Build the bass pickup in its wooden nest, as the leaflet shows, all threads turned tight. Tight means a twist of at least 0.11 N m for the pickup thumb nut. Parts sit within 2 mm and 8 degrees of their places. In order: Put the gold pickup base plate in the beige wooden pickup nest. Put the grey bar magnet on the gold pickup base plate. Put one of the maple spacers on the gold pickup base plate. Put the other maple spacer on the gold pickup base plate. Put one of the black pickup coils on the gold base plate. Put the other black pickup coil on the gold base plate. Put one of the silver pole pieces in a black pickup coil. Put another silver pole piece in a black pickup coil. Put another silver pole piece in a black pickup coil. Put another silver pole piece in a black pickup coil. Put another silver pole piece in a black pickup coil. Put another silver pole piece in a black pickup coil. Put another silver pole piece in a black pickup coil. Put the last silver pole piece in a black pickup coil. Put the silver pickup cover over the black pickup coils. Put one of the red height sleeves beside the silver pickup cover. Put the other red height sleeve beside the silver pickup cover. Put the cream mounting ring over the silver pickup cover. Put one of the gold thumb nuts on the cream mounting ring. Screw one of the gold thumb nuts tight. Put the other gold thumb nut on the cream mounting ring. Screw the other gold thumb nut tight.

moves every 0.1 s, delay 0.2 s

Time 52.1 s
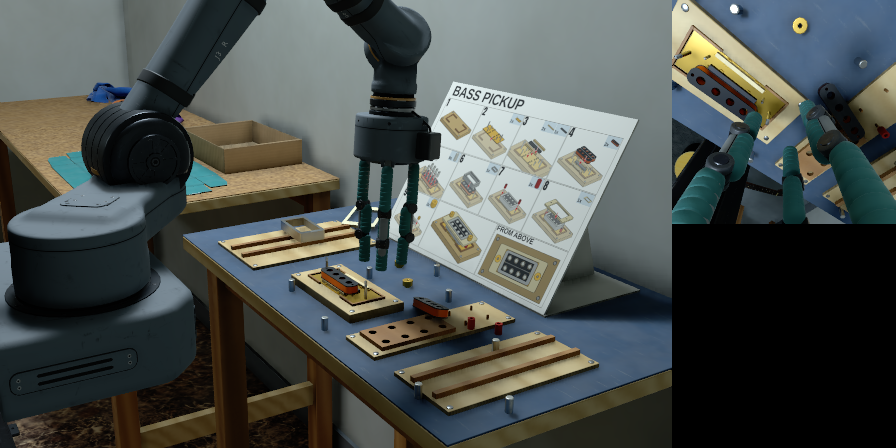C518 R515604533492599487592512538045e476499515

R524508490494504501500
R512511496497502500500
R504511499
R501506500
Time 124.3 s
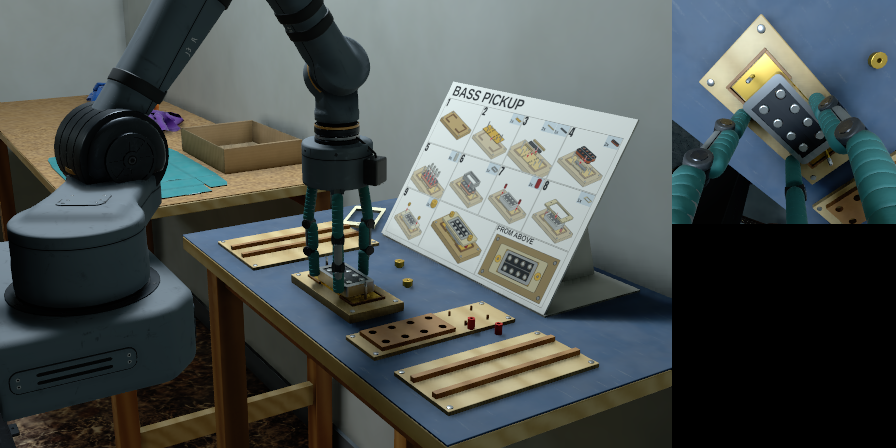C518 R497614543500600501587499549068e465497518

R500500500500500500500
R500495500
R500487500
R506482496500500500460
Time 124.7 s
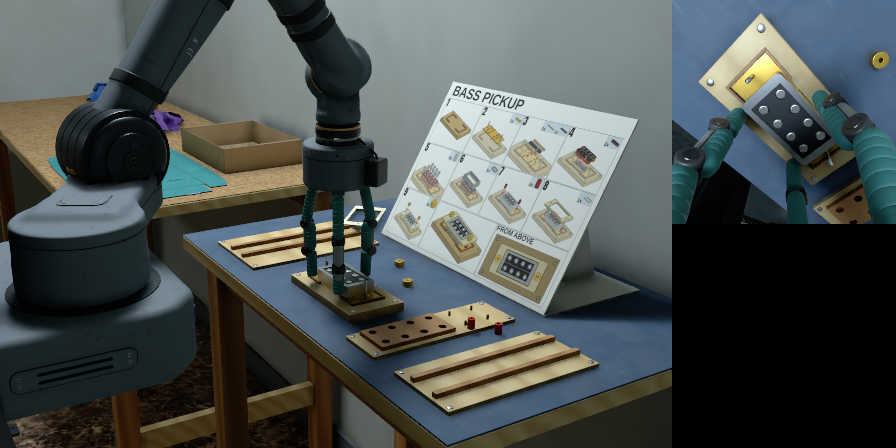C518 R496615543499600501587500549076e465498518

R517481489500502500460
R528486482500503500460
R536494476499504501460
R539499473499504501465
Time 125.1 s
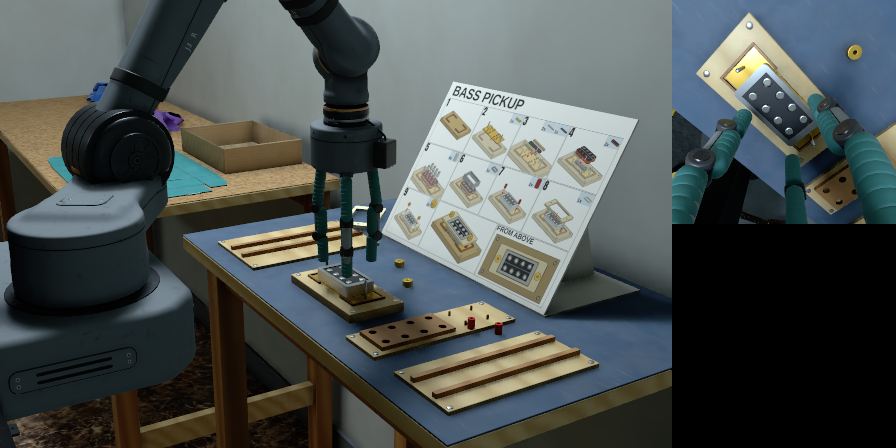C518 R501607540500600501588499547061e464495514

R540501472500504501500
R539500472500505500500
R540500472500505500500
R539500473499504500500
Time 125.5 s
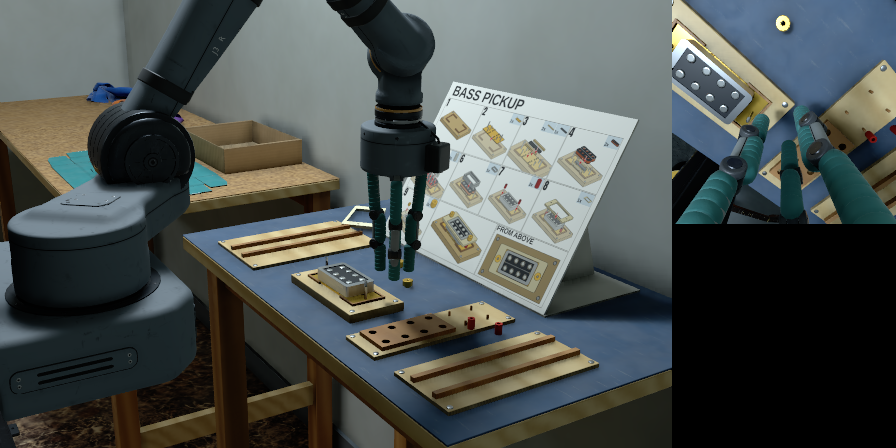C518 R518606528498600501591501542026e475496509

R538501473499504500500
R534503477500504499500
R526506482500503499500
R515509489
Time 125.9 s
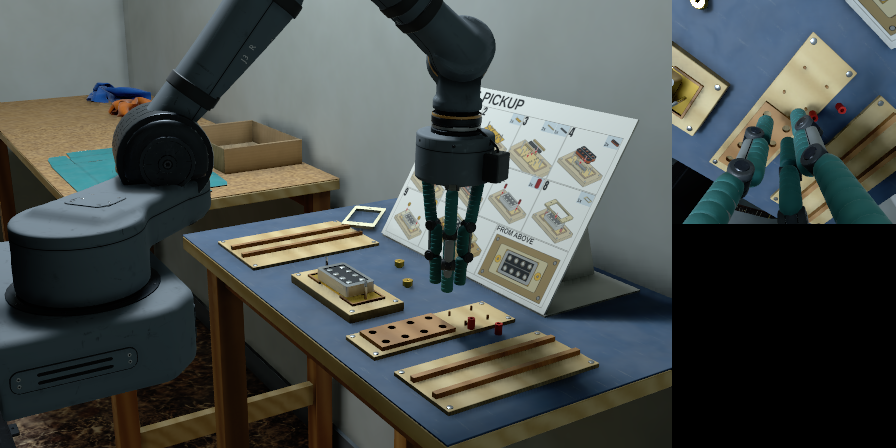C518 R535607516498600500593502535022e488499503

R506510496
R501508500
hold
hold
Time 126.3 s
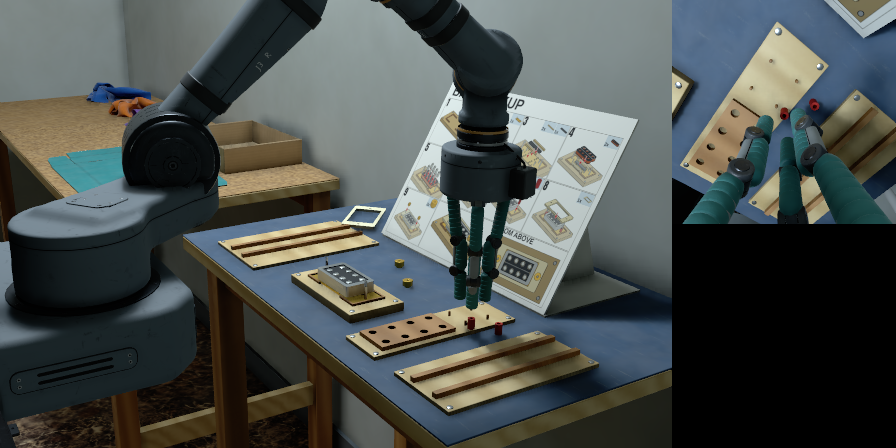C518 R541610512498600500594502534022e495502500

hold
R500505501
R500510501500501500500
R500512500500501499500
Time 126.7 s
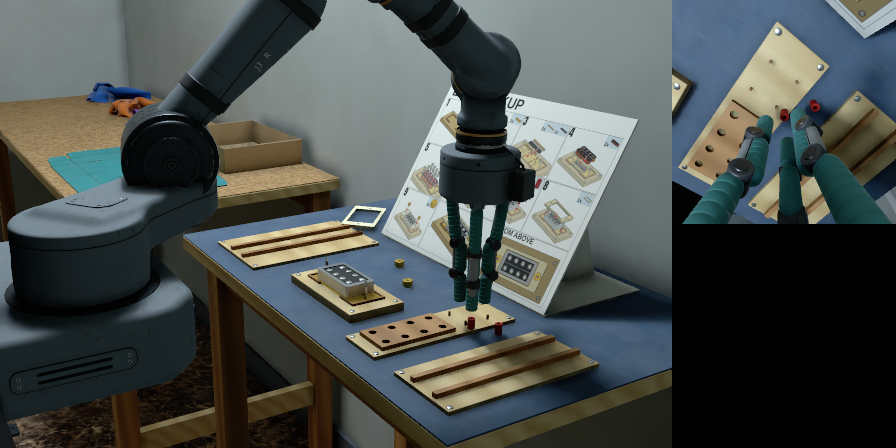C518 R541611512499600500594501534022e495503500

R500511500
R500509500
R501507500
R501504500
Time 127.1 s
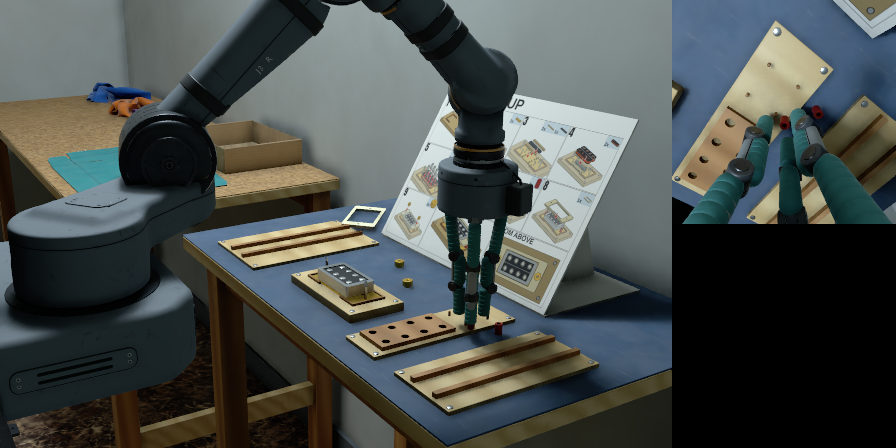C518 R541615512499600500594501533022e497505501

hold
hold
R500500500500500500478
R500500500
hold
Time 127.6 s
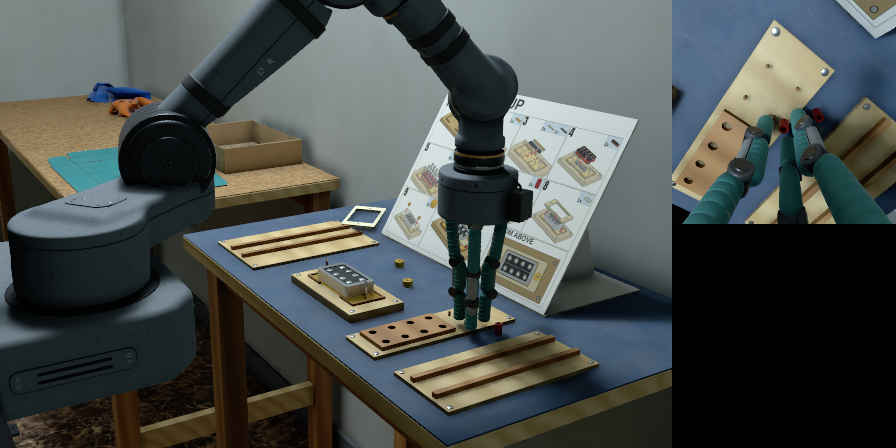C518 R541617512500600500594500533022e498506501

hold
hold
hold
hold
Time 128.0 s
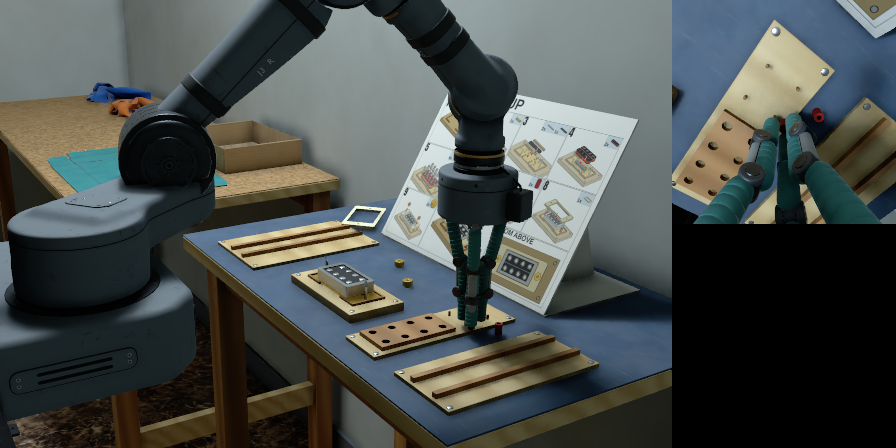C518 R541617512500600500594500533009e498506501

hold
R500499500
R500493500
R499484500
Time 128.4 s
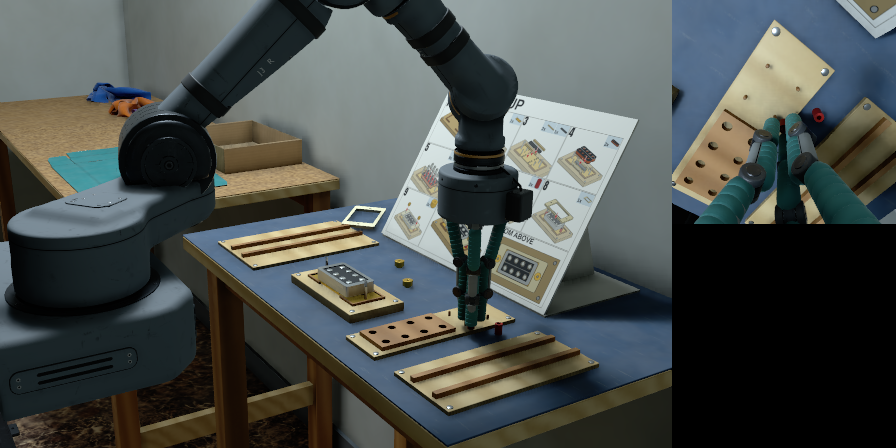C518 R541617512500600500594500533008e498506501

R496473502
R489468505
R476476513
R464489520
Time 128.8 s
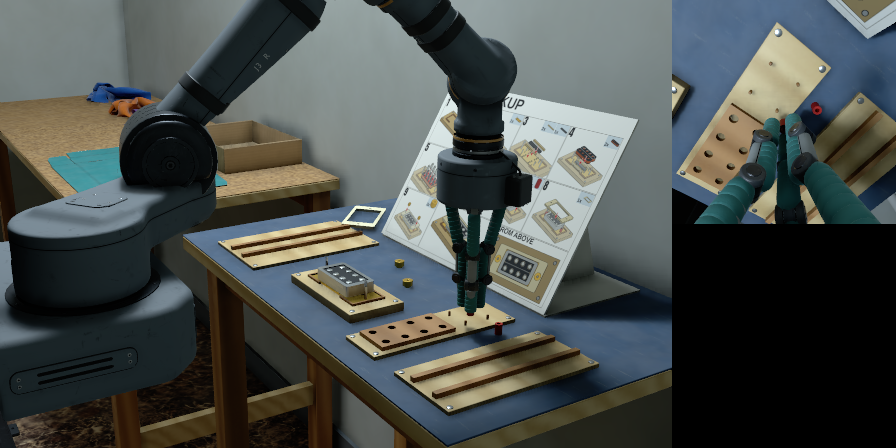C518 R540611513500600500594500533008e494502501

R458497524
R457500525
R459500524
R461500522e470497511
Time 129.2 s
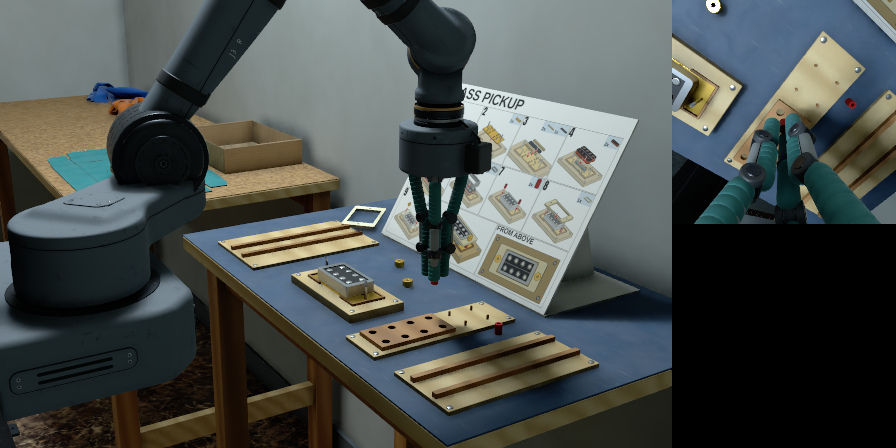C518 R526604520500600500594500533008e481496504

R467501518
R474503514
R486507508
R496509503
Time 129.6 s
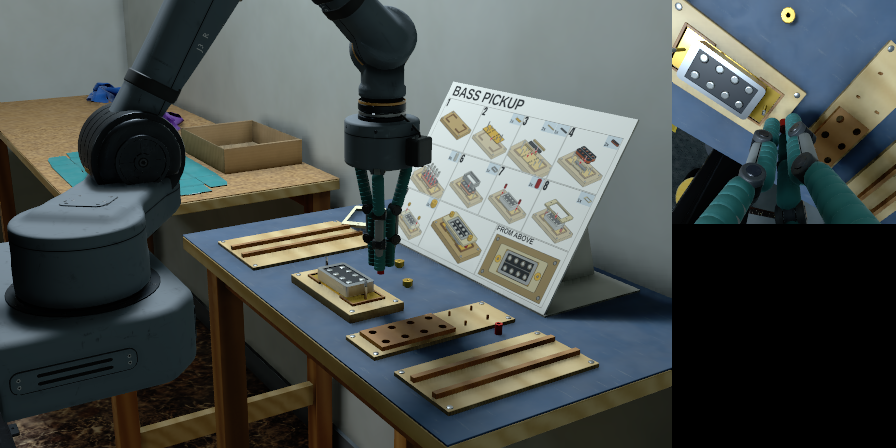C518 R510604530500600500594500533008e468494509

R500506500
R500502500
hold
hold
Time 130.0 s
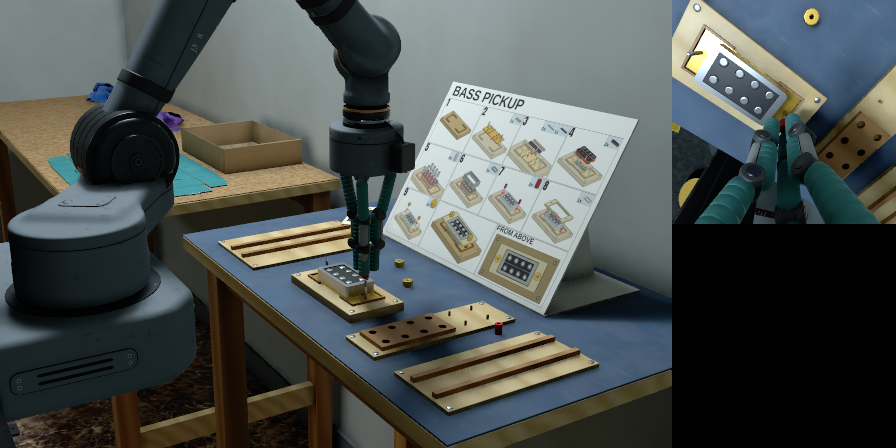C518 R506607532499600500594501533008e467495510

hold
R501502500
R501504500501500500500
R500505500
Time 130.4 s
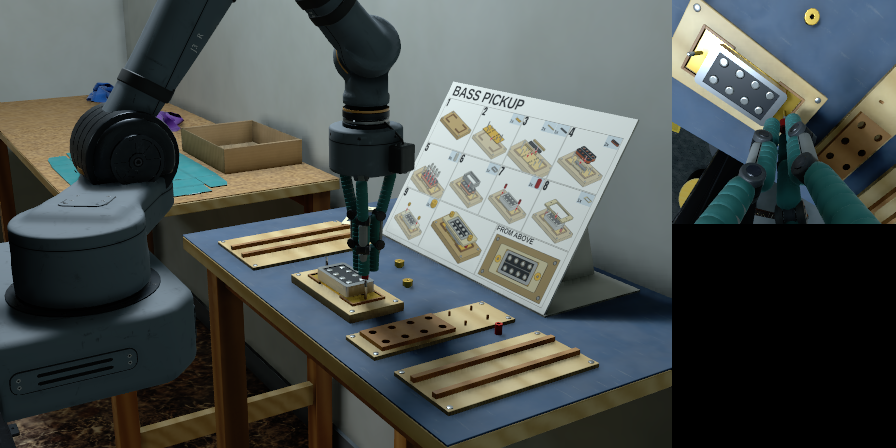C518 R506607532499600500594501533008e467495510

R500505499
R500505500
R500505500
R500505500
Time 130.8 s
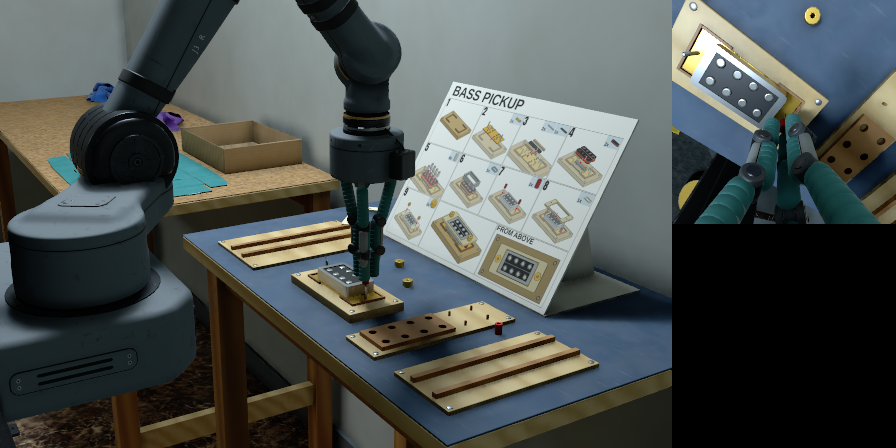C518 R506609532499600501594500533008e468495511

R500505500
R500505501
R500505501
hold
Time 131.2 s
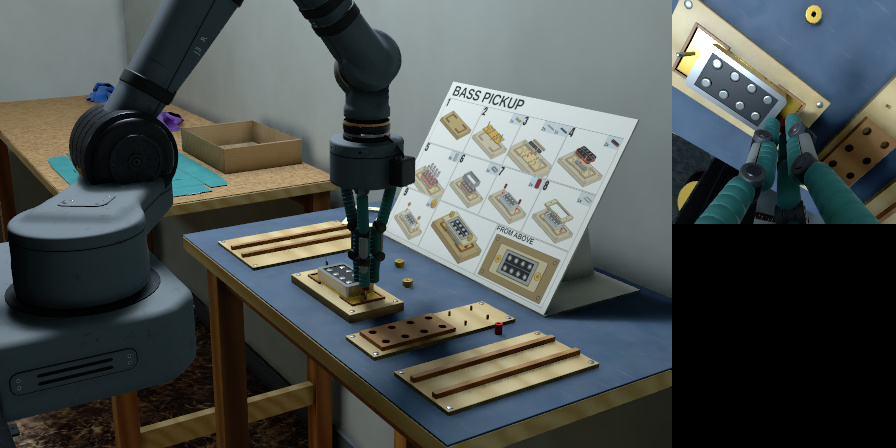C518 R506611532499600501594500533008e469496511

hold
hold
R500500500500500500510
R500500500500500500508
hold
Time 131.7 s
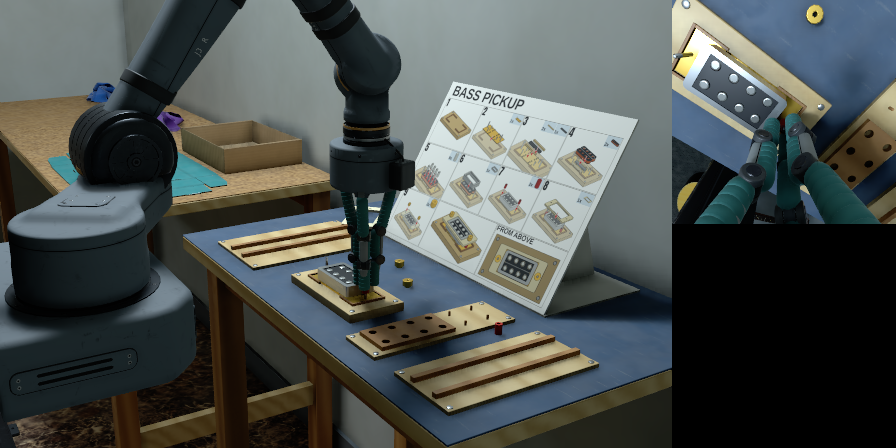C518 R506612532499600501594500533008e470497512

hold
hold
hold
R501496500
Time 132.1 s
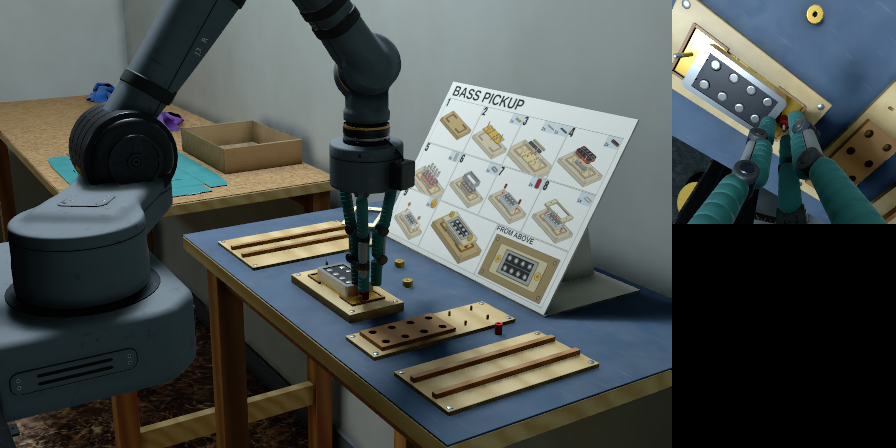C518 R506612532499600501594500533016e470497512

R501488499
R510484495500498500505
R526487488500495500500
R539493481500493500500
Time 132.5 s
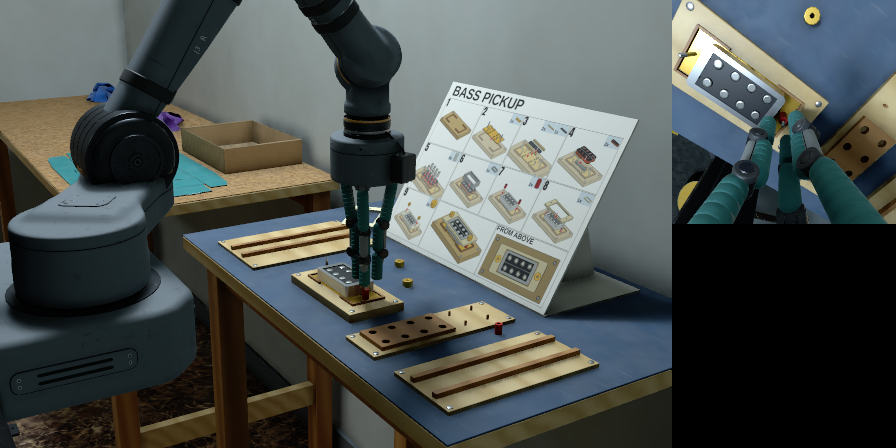C518 R507609532500600501594500533016e469496511

R546498478500492500500
R547499477500491500500
R547500477500491500500
R547501478500491500500
